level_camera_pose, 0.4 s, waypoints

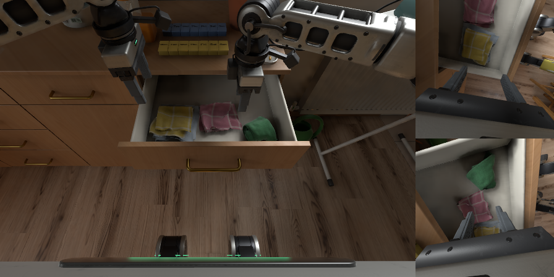R 89 385 372, 0 100 0, 1 0 -100, 49. L -152 327 359, 9 100 1, 1 1 -100, 76. Base. Head 0 57. Camera 1197, 0 84 54, 100 0 0
R522596343500600500501500400049 L462582340509600501501501400076 B500500500 E500500

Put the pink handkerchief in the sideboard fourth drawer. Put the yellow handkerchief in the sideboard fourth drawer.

R517601342499600497536497407046
